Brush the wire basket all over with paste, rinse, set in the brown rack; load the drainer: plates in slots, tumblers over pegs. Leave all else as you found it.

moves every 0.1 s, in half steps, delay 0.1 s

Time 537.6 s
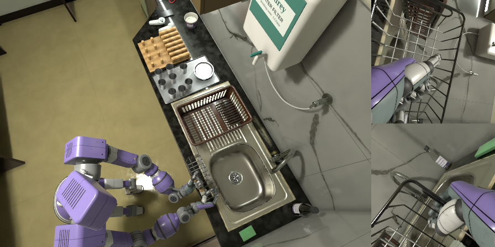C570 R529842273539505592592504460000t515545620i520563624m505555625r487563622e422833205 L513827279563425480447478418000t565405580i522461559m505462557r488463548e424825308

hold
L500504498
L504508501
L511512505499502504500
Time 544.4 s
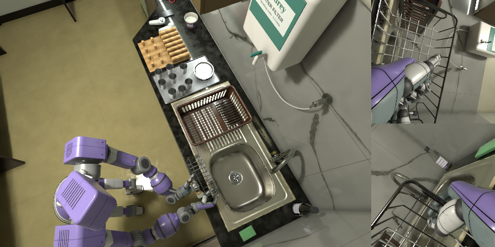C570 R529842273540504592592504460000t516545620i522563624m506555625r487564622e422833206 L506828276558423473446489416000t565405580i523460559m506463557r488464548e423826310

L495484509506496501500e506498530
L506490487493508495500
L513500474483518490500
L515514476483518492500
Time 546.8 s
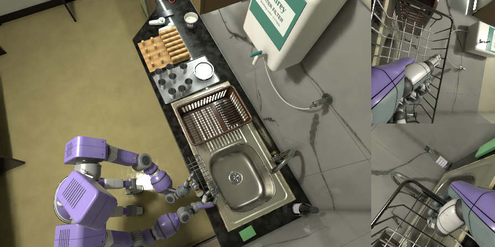C570 R529842273539504592592504460000t517545620i522563624m506555625r487563622e422833205 L507826274554420474440485421000t565405580i523460559m505462557r488464548e424825307

L507524493
L497516510506492503500
L489508526515482508500
L486504534521478509500e501508558
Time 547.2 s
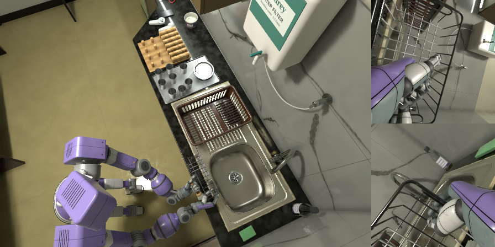C570 R529842273540504592592504460000t517545620i522563624m506555625r487563622e422833206 L507828274555421474442486420000t565405580i523460559m506463557r488464548e423826306

L486504534523480509500
L491506523517486506500
hold
hold
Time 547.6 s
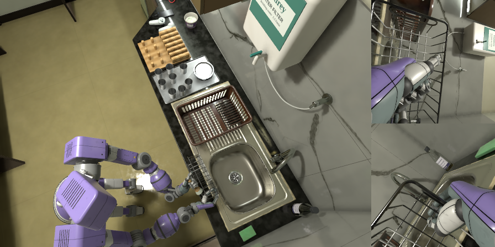C570 R529842273540504592592503460000t517545620i522563624m506555625r487563622e422833206 L505828278560425472450491414000t565405580i523460559m506463557r489464548e424826313

Rt505513494
L501508506
L499498504
L496488502508498499500
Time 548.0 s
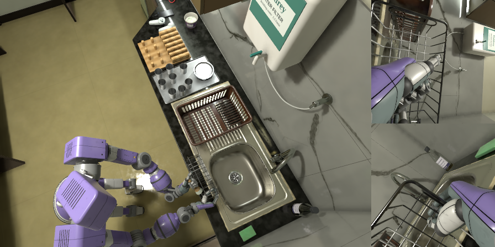C570 R529842273540504592592503460000t517545620i522563624m506555625r487563622e422833206 L505827278561426472450492414000t565405580i523460559m506463557r488464548e424826313

L496480500514494498500
L496476497522490499500
L496482499530488498500
L496490502534486498500
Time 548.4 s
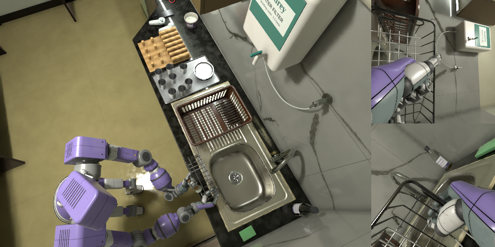C570 R529842273539504592592504460000t517545620i522563624m506555625r487563622e422833205 L504823277562430465456505411000t565405580i523460559m505463557r488464548e425825318

L498496502534484500500
L498500502534484502500e506492517
L500504502534484502500
L500506502534486502500
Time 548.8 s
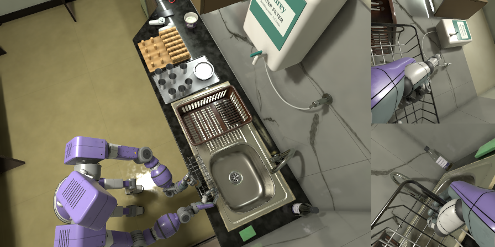C570 R529842273539504592592504460000t517545620i522563624m506555625r487563622e422833205 L504824277567441456466528410000t565405580i523460559m505463557r488464548e425824322

L500510504535486504500
L500512504535486506500
L502514504533486506500
L502514504535484506500e503492524
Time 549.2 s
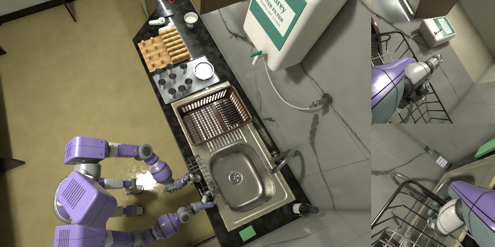C570 R529842273539504592592504460000t517545620i522563624m506555625r487563622e422833205 L505827278574455450474550417000t565405580i523460559m505463557r488464548e425824327

L502516504535486508500e503490526
L502518504535486508500e501492526
L503518506535486508500e499492526
Rt505513495 L504520503535486510500e499494526
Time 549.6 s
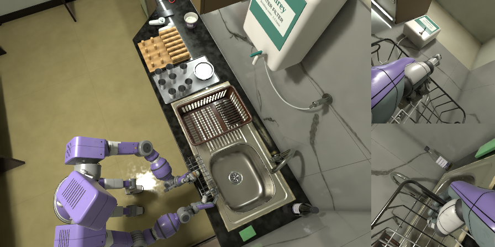C570 R529842273539504592592504460000t517545620i522563624m506555625r487563622e422833205 L506831279582473449479569431000t565405580i523460559m505463557r488464548e425822332

L505520505533488510500e499492526
L505522505534488512500e499492524
L505520505534488512500e499490524
L503520506534488512500e499490524
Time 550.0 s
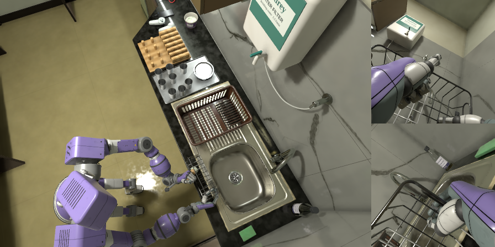C570 R529842273539504592592504460000t517545620i522563624m506555625r487563622e422833205 L507836280588493453479583448000t565405580i523460559m505463557r488464548e425820337

L505522507534488512500e499490524
L505522507536488514500e499488524
L505522507536490514500e499488524
L505518507534490514500e501486524
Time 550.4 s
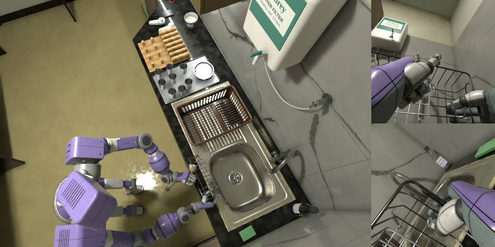C570 R529842273539504592592504460000t517545620i522563624m506555625r487563622e422833205 L508842282592513462475592469000t565405580i523460559m505463557r488464548e425817343

L505518507532490516500
L505518509532492516500
L507516511534492516500
L507514511534492518500
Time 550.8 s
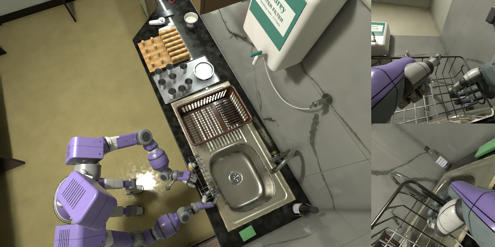C570 R529842273539504592592504460000t517545620i522563624m506555625r487563622e422833205 L510847284591531474465593490000t565405580i523460559m505463557r488464548e425814348

L505512511532494518500e507474521
L506510513532494518500
L506506513533494520500
L506504515533494522500
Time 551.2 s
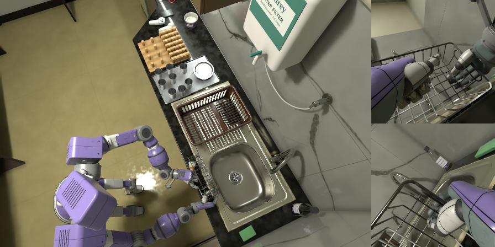C570 R529842273539504592592504460000t517545620i522563624m506555625r487563622e422833205 L511850288587548488453588511000t565405580i523460559m505463557r488464548e426809352

L504500518531496522500
Rt504512495i498486494m500483490r501494498 L504496520531496522500
L504492520531498522500e514454518
L503490522527498521500
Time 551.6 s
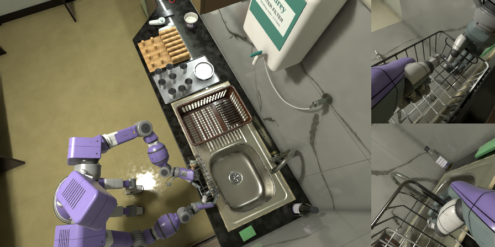C570 R529842273539504592592504460000t516545620i520563624m503554625r487563622e422833205 L512850292578563503439574528000t565405580i523460559m505463557r488464548e428801356

L497490529518498516500
L490496529509500509500
L491498525504500503500
L494500519
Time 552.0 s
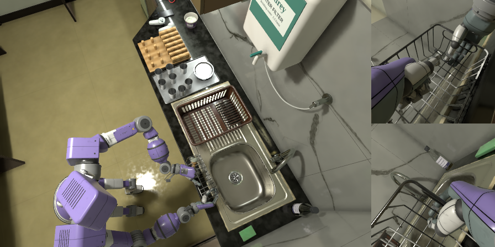C570 R529842274539504592592504461000t516544620i520563624m502554624r486562622e422833206 L510849297573568509434566535000t565405580i523460559m505462557r488464548e427796361

L498498514
hold
hold
hold
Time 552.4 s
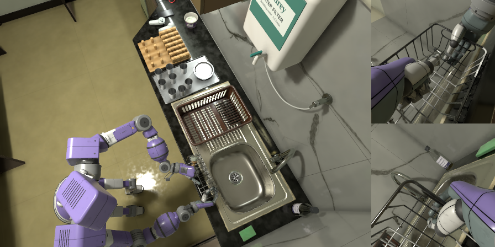C570 R529842274540504592591504460000t516544620i520562623m502554624r486562622e422833206 L510849298572568510433565536000t565405580i523460559m505462557r488464548e427796361

L499502506488500503500
L499508504477500507500
L500516500466498504500
L500524496462498501500
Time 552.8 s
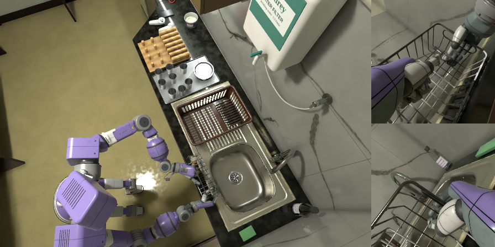C570 R529842274541504591591504459000t516544620i520562623m502554624r486562622e422834207 L510850297570572502431567528000t565405580i523461558m505462556r488463548e426797362

L501526494461498497500
Rt504513495i500487495r502494498 L503522492467500496500
L506508487488500497500
L510492485508502499500e516492486
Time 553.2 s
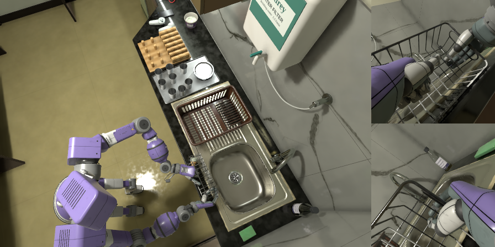C570 R529842273541504591591504459000t516544620i520563624m502554624r486562622e422834207 L510854294570571491431570515000t565405580i523461558m505462556r488464547e425803359

L509480495524502499500e519474494
L503476508532502500500e516466502
L496478519528502501500
L493482523524500501500
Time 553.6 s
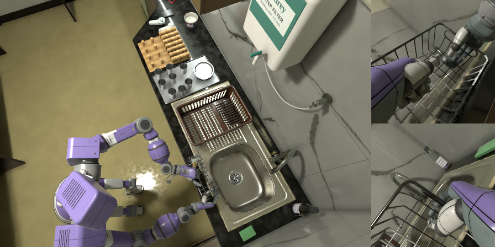C570 R529842273540504592592504460000t516544620i520563624m502554624r486562622e422833205 L511850295570571504431566530000t565405580i523461558m505462556r488464547e428797360

L493492523
L493500521500500500500
Rt502513495m503483490 L494510513482498498500
L496518502467498496500
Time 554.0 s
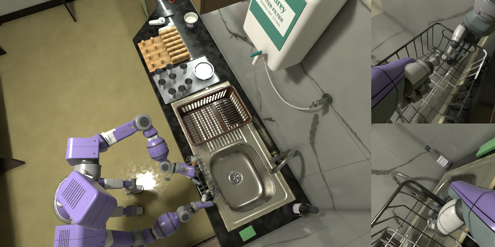C570 R529842275540504592592504460000t516544620i520562624m502554624r487562622e422833206 L510849298570571505431565531000t565405580i523461558m505462557r488463548e426796362

L498524496459498497500
Rm500484491 L495530495457498497500
L496532497455498495500
R504500487502498500500 L498530496455498493500e484542488
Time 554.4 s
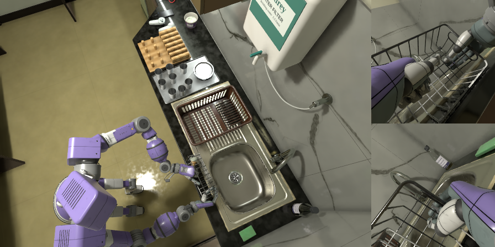C570 R529842274541505591591504459000t517545620i521563624m506554625r487562622e422833206 L509854294571570488432572513000t565405580i523461558m505462556r488464548e423804360

L503524488461498495500
L506516481473500497500
L508500487496502499500
L507486493516502500500
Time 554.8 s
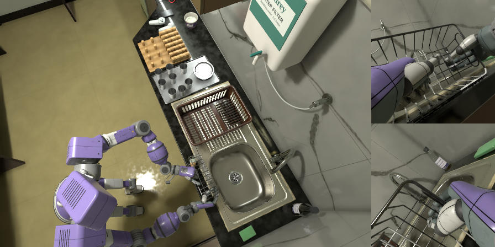C570 R529842273541504591591504459000t517544620i521563624m506554625r487562622e422833206 L510857291572566478433574501000t565405580i523461558m505462556r488464548e423808357

L504476501528502501500
L503474510535502504500
L502476514539502503500
L502476514539500503500
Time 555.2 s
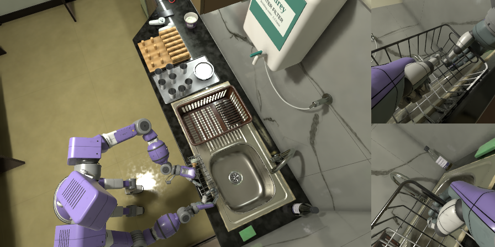C570 R529842273539504592592504461000t517544620i521563624m506554625r487562622e422833205 L511852293571570494432571520000t565405580i523461558m505462556r488464548e426802359

L498478516535500504500e515460508
L496482521529500503500
L495490525
L491498523502500502500
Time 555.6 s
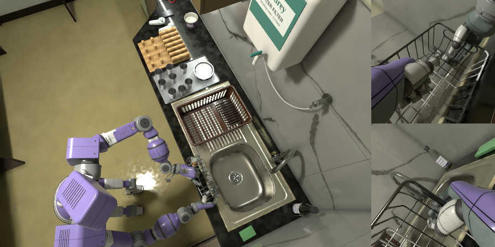C570 R529842274539504592592504461000t517544620i521563624m506554625r487562622e422833205 L510849297570571508431564534000t565405580i523461558m505462556r488464548e428795361

Rt501512495m499485491 L494508513484500500500
L498516502472498499500
L498518502478498499500
hold
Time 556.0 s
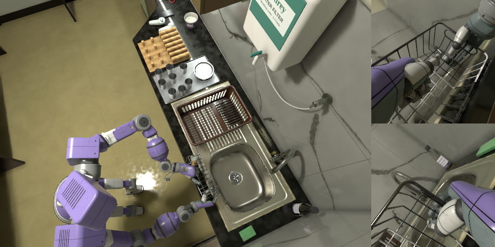C570 R529842274539504592592504461000t517544620i521562624m506554625r487562622e422833206 L510851297569572501431567527000t565405580i523461558m505462556r488463548e426798362

L497504506
L497504506492498499500
hold
hold
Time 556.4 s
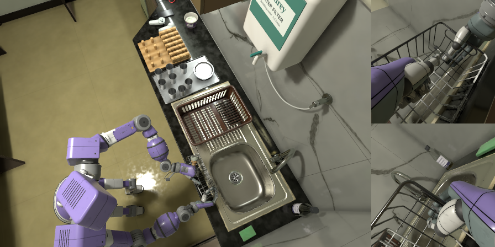C570 R529842274539504592592504461000t517544620i521562624m507554625r487562622e422833206 L510851297569573500430566527000t565405580i523461558m505462556r488463548e426797362

L498516500477498495500
L499524492463498494500
L502522482467498496500
L505510477
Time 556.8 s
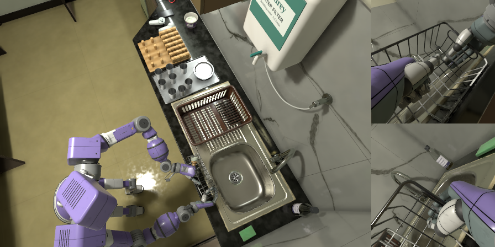C570 R529842274539504592592504461000t517544620i521562624m507554625r487562622e422833206 L510854294569571490430570517000t565405580i523461558m505462556r488463548e425802360

L506494485504498498500
Rt501514495i499488496m499486493 L504482500524500499500e516476496
L501474510534500500500e518462502
L498474516534500500500
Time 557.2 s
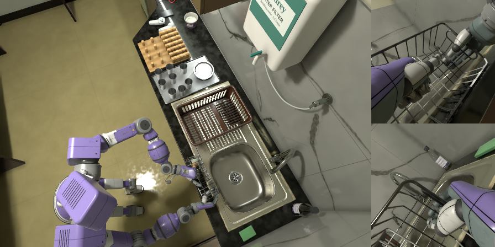C570 R529842273539504592592504461000t516544621i521562624m504554624r487562622e422833205 L511851294570571500431568526000t565405580i523461558m505462556r488464548e427799359

L495484523524500501500
L491492527510500501500
L493502521496500500500
L493508511484498498500
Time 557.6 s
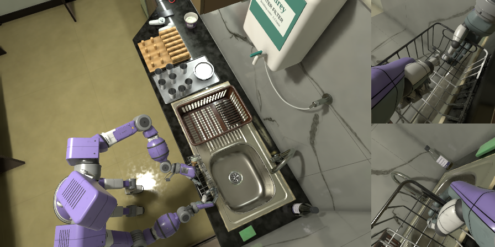C570 R529842274539504592592504461000t516544621i521562624m504554625r487562622e422833206 L510849298570571507431564533000t565405580i523461558m505462556r488463548e427796362

L496518502471498497500
L496526497461498497500
L497530494455498495500
L495530493453498494500
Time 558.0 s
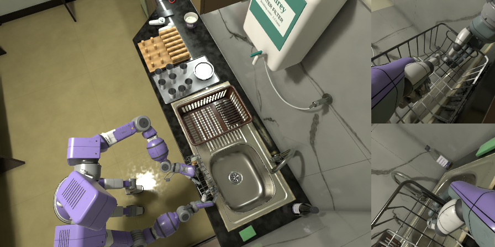C570 R529842274539504592592504461000t516543621i521562624m504554625r487562622e422833206 L510853295570571492431570518000t565405580i523461558m505462556r488463549e424802361

Rt502515493 L495528493455498493500e482542488
L495530495459496495500e486538486
R504500487500500500500 L504516485e498528480
L507506479494498497500e507514479
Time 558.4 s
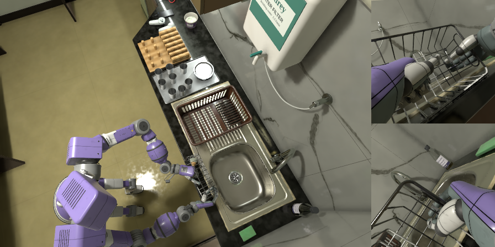C570 R529842274539504592592504460000t516543621i521562624m504553625r487562622e422833206 L510857292572566478432574501000t565405580i523461558m505462556r488463549e423808358

L506488487512500499500
L504478503528500501500
L502474514534500502500
L502474516537502504500
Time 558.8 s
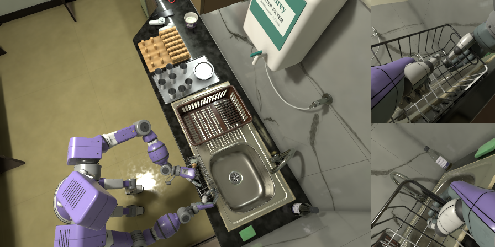C570 R529842273539504592592504461000t516543621i521562624m504554625r487562622e422833205 L511853292572569489432573514000t565405580i523461558m505462556r488464548e425804358

L502476514539502503500
L502476514537500504500
L497482523529500503500e509464511
L491490527516500502500
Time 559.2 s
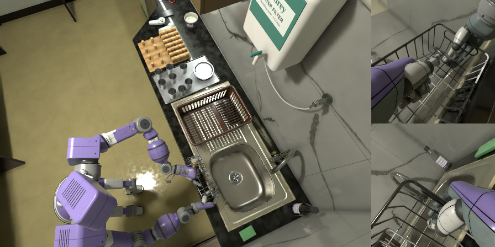C570 R529842273539504592592504461000t516543621i521562624m504554625r487562622e422833205 L511849296570571507431565532000t565405580i523461558m505462556r488464548e427797360

L491500521500500502500
L496508513486500500500
L498516502474498499500
L497524494464498498500
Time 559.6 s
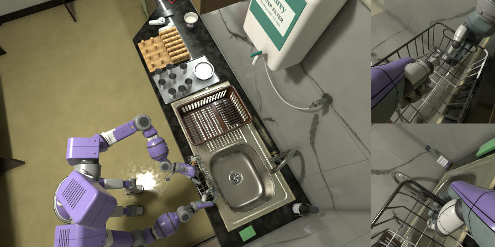C570 R529842274539504592592504461000t516543621i521562624m504553624r487561622e422833206 L510850297570572503431566529000t565405580i523461558m505462556r488463549e426797362

L497528492459498497500
L498526496464498498500
L498514500475500497500
L497512504
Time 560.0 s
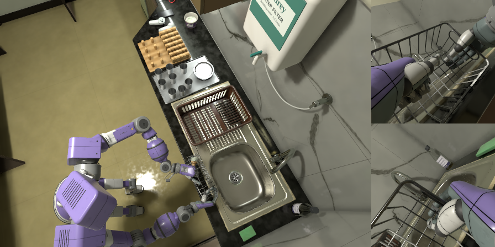C570 R528842274539504592592504461000t516543621i521562624m504553624r487561622e422833206 L510854294569571488431570515000t565405580i523461558m505462556r488463549e424803361

L499508508492498497500
hold
L497506506
L497506492490494499500
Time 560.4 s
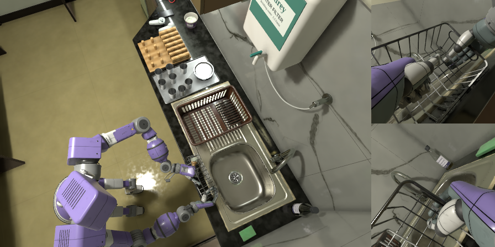C570 R529842274539504592592504460000t516543621i521562624m504553624r487561622e422833206 L510854294570571488431571515000t565405580i523461558m505462555r488463549e424803360

L500506480490492499500
Rt501516493 L502496484504496498500
L503484496520498500500
L503474506530500500500e518466502
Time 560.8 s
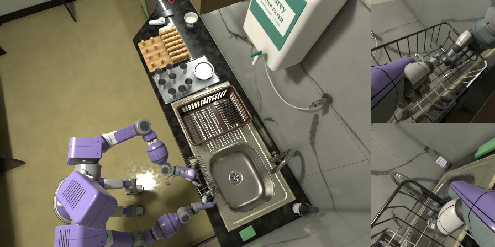C570 R529842273539504592592504461000t516543621i521562624m504553624r487561622e422833205 L510853292570571494430570515000t565405580i523461558m505462556r488464548e426803358

L499476512534500502500
L495482521528500501500
L491490525516500502500
L491498521502500502500
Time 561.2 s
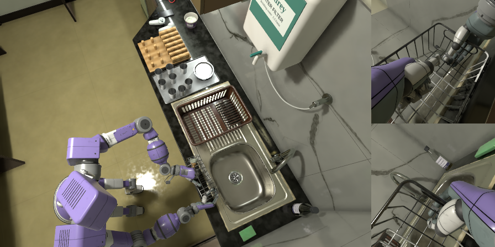C570 R529842273539504592592504461000t516543621i521562624m504553624r487561622e422833205 L509849296569572508430565529000t565405580i523461558m505462556r488464548e427797360

L494506515490500499500
L497516504475500497500
L500524496464498498500
L501530494460498499500
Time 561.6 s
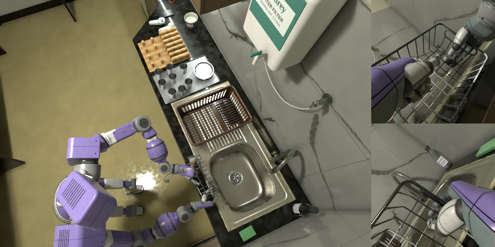C570 R529842274540504592592504460000t516543621i521562624m504553624r487561622e422833206 L508851295570572499430568521000t565405580i523461558m505462556r488463549e425801361

L501526492463498496500
L506512485481500496500
L512498480502502498500
L511482491520502500500e519478492
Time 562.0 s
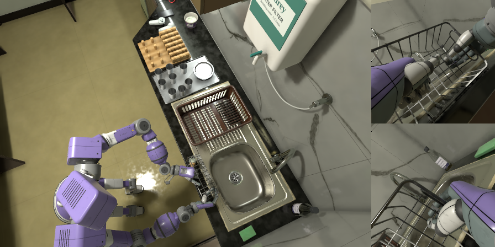C570 R529842273540504592591504460000t516543621i521562624m504553624r487561622e422833206 L510854292570571491431571512000t565405580i523461559m505462556r488464548e425805358

L503476506531502502500e519464504
L496476519532502502500
L495482523529500503500
L493488523516500502500
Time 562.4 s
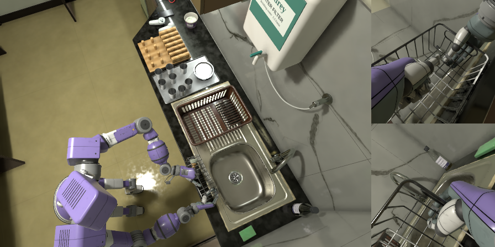C570 R529842273539504592592504461000t516543621i521562624m504553624r487561622e422833205 L510849295570571507430566528000t565405580i523461559m505462556r488464548e427798360

L491500523504500501500
L494510515486498500500
L496518502469498498500
L497528494461498497500
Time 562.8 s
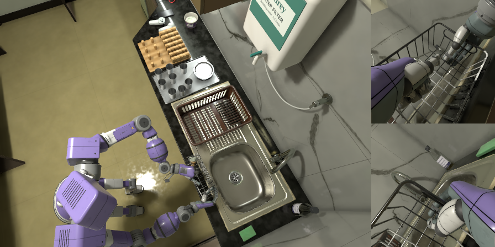C570 R529842274540504592592504460000t516543621i521562624m504553624r487561622e422833206 L509850296569572502430567524000t565405580i523461558m505462556r488463549e425799361

Rt501517493m501487494 L501530492459498497500
L506524485468500498500
L509512479
Rm503485492 L508494485504502498500e513494488
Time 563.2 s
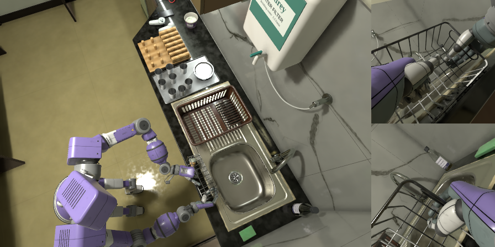C570 R529842273540504591591504460000t516544621i520562624m501554625r487561622e422833206 L510855292570571490430571511000t565405580i523461559m505462556r488464548e424805358

L504480498522502499500
L501474510532500502500
Rt500516492m499489494r501495498 L500476516537500504500
L495482523527502503500
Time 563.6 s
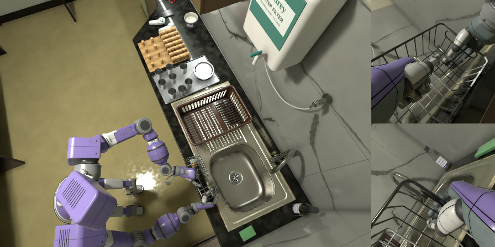C570 R529842273539504592592504461000t517544621i521562624m507554625r487562622e422833205 L510850294570572505430566526000t565405580i523461559m505462556r488464548e427799359

L489492526512502501500
L491502521498500500500
L495510511486498500500
L498518500471498497500
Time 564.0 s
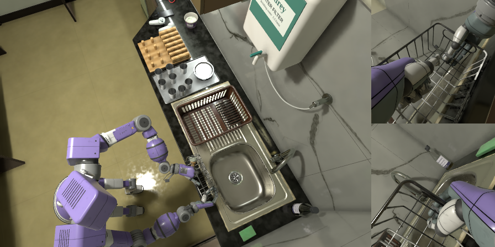C570 R529842274539504592592504460000t516543621i521562624m506554625r487561621e422833206 L509850297569572506430565528000t565405580i523461558m505462556r488463549e426798361

L499526494461498497500
L500528496461498497500e485532496
L500524498466498498500
L500516500478500499500
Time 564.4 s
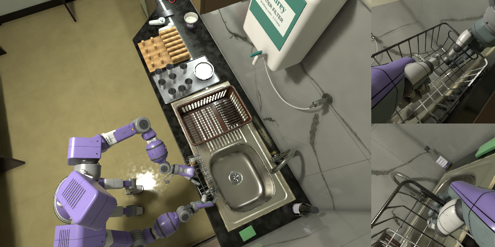C570 R529842274540504591591504459000t516544621i521562624m506554625r487561621e422834206 L509854294570571490430570511000t565405580i523461559m505462556r488464548e424804360

hold
hold
hold
L503500494496500499500
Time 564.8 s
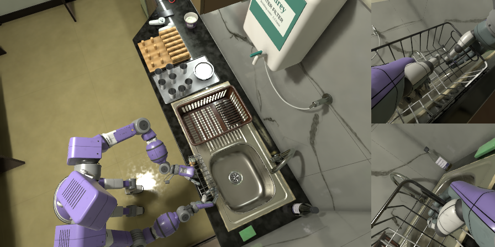C570 R529842274541504591591504459000t516544620i521562624m506554625r487562621e422834207 L509855293570570488430571509000t565405580i523460559m505462556r488464548e423805360

L502500482
L483494464494498499500
L458484451490494499500
L440466455488490499500
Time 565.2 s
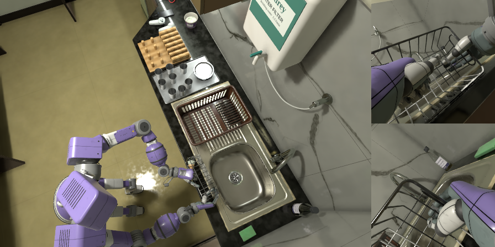C570 R529842273540504592592504460000t516544620i521562624m506554625r487562621e422833205 L505853286571569487430572504000t565405580i523460559m505462556r488464548e424808357

L434446468486486502500e496504500
Rm499488494 L444428485482484502500e499496504
R500496500 L459418497478482501500e499494506
R500486500 L472412505474478501500e502494504
